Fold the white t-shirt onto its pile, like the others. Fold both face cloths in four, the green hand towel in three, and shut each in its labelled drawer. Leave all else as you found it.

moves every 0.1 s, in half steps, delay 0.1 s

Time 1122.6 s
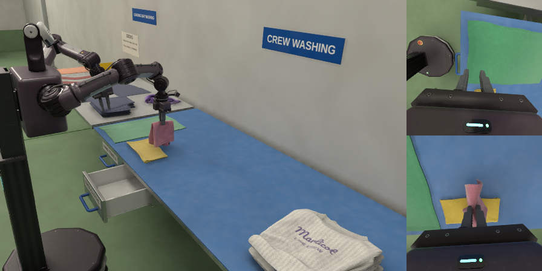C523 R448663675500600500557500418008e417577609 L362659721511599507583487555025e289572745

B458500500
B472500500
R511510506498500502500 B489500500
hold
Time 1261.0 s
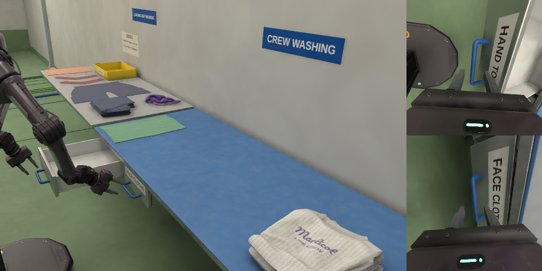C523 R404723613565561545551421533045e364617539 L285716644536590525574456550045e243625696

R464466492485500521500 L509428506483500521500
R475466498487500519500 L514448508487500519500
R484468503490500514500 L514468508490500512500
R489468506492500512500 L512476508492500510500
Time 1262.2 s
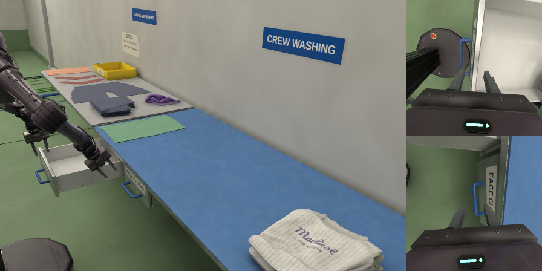C523 R394702616541586529572449548045e372600528 L299697653509599506583489554045e209624673

R491446520489500516500e519490525 L557486547494498511500
R490440524487500517500 L566480551494500509500
R493438528488500514500 L568472551
R495440529490500512500 L566466549500500502500
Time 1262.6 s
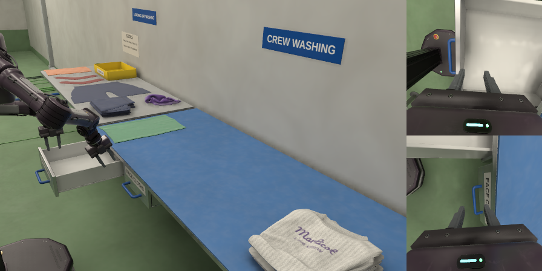C523 R392690620531592522577462552045e375598532 L311694663501600500583500555045e226635644

R498442533492500512500 L563460548
R500444536492500512500 L563456544
R503448538492500512500e524486565 L563456544
R507450539492500512500e528470566 L561454544
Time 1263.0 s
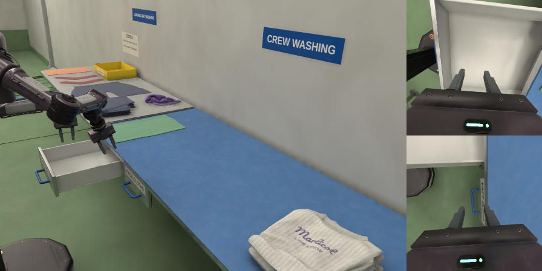C523 R393675628522596516580473554045e381596545 L328685675499600500583501555045e250639642

R509450539492500510500e530456566 L561452544
R509450539494500509500e526448565 L558452542e569496534
R511450537494500509500e521446559 L556452541e561494544
R512452534493500507500e516446556 L556450541e557490549
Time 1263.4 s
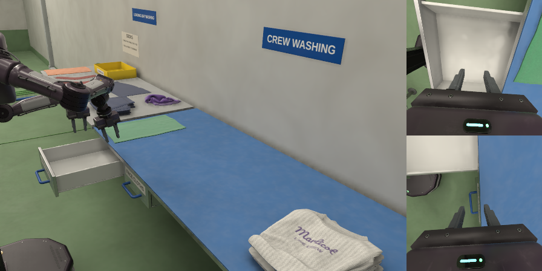C523 R395666635515598511581482555045e385588555 L340676683499600500583501555045e262638646

R513454536495500505500e512446555 L556450541e561486548
R515454538497500505500e507444554 L556450541e561480548
R519454537497500507500e503442554 L556448539e559476548
R519456537497500507500e498444555 L555446537e559470548
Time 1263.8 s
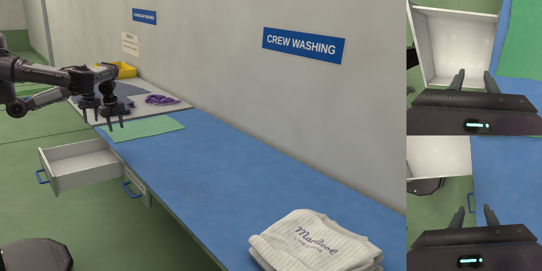C523 R399656644510599507582488556045e388576567 L353665692499600500583501555045e275635656

R519458537497500505500e494446558 L555444537
R521458539497500505500e487446563 L553444537e539476524
R523458539497500505500e481448566 L551444536e564454538
R525458538497500505500e474454570 L553440535e565442537
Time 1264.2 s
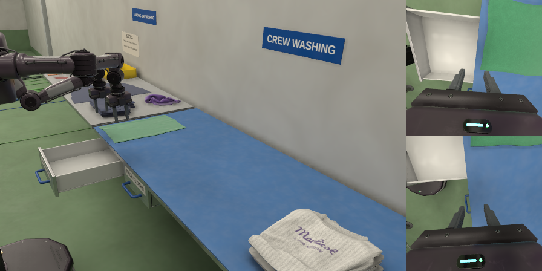C523 R404647652505600504583493556045e387563578 L366653701500600500583500555045e288628665

R527462540497500505500e467460577 L555438533e562438538
R527466536497500505500e460468582 L548442532
R521470529496500503500e460476570 L537452526
R514478520e467490555 L523466516
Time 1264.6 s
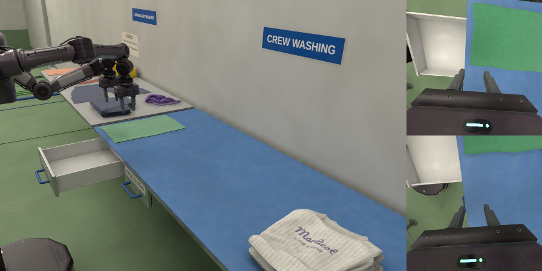C523 R411639661501600501583499556045e381553593 L379640709499600500583501555045e301616673

R505488507500500500500 L509482506
hold
hold
hold
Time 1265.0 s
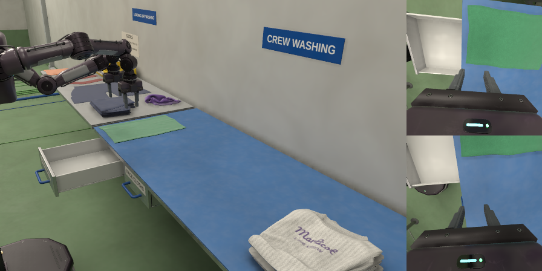C523 R414636664500600500583500556045e377551599 L382636711499600500583500555045e305611675

hold
hold
R495500497
R493500493 L498498498
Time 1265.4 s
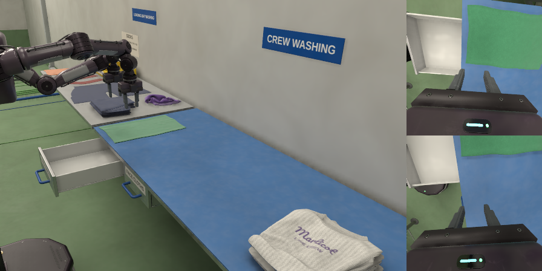C523 R414636664500600500583500556045e377551599 L382636711500600500583500555045e305611675

hold
hold
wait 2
R495500497 L498500500
R495508497e492516514 L498508498e503504506
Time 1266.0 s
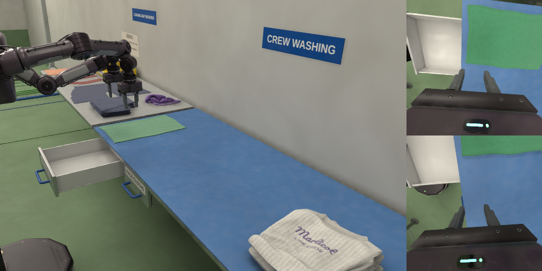C523 R413636664500600500583500556045e378551598 L383636711500600500583500555045e305611675

R497522496e492528514 L496520499e503518506
R497532496e494540511 L496532499e505528503
R498540498e494548511 L498542498e505532503
R495550497e494552513 L498550498e501536504
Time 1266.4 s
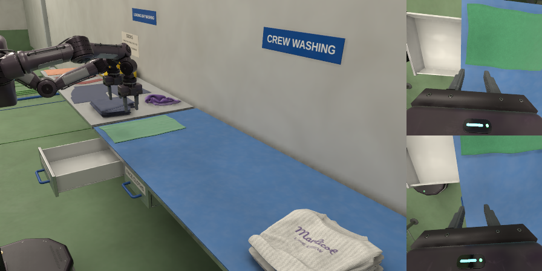C523 R413642664500600500583500556045e378558599 L382642711500600500583500555045e305618675

R495546497e494548511 L498544498e501534504
R495538497e494546511 L498538498e505532503
R495536497e494546511 L498536498e505532503
R497538496e494546511 L496538499e503534506
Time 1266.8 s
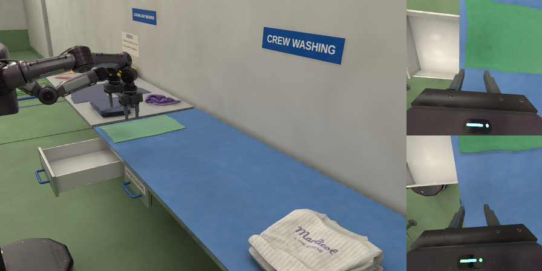C523 R413652664500600500583500556045e378568599 L383653711500600500583500555045e304628675

R497540496e494546511 L496538499e503534506
R495536497e494544511 L498536498e505532503
R495536497e494544511 L498536498e505532503
R497536496e494546511 L498536498e505532503
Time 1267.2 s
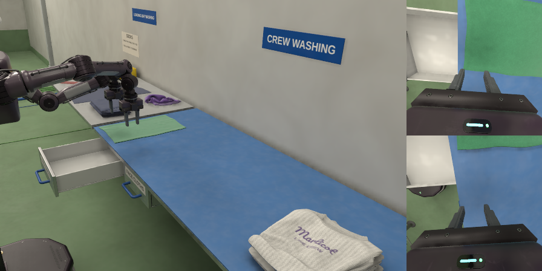C523 R413660664500600500583500556045e378574599 L382660711500600500583500555045e304634675

R497538496e494548511 L498538498e503534504
R496538499e494546511 L498536498e505534505
R495538497e494546511 L498538500e505534505
R495538497e494546511 L498538500e505534503
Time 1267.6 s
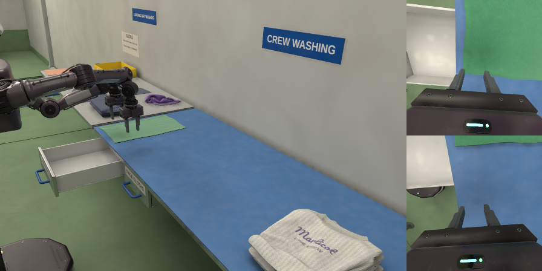C523 R413670664500600500583500556045e378585599 L382670711500600500583500555045e304646675

R497538496e494546511 L498538498e503536504
R498532498e494544511 L498530498e505534503
R498518498e494532509 L496520499e505522503
R495506497 L498506498e505506503
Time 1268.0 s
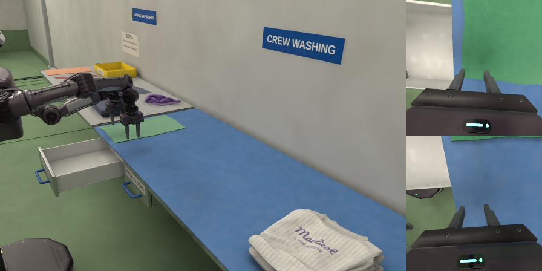C523 R413678664500600500583500556045e378593599 L382678711500600500583500555045e305654675

hold
hold
hold
hold
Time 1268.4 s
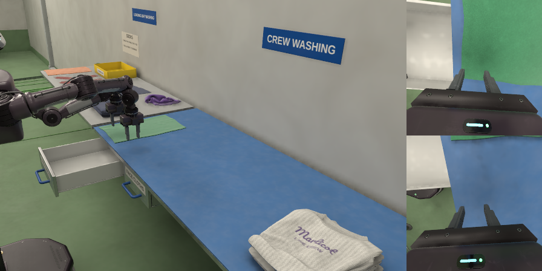C523 R413678664500600501583500556045e378593598 L382678711500600500583500555045e305654675

B501503500
B505512499
B511524499
B517536499
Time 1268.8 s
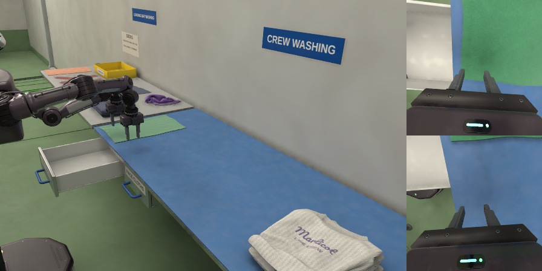C523 R413678665500600501583500556045e377593601 L382678712499600501583500555045e304654677

B522546500
B524551500
B524552499
B523548499
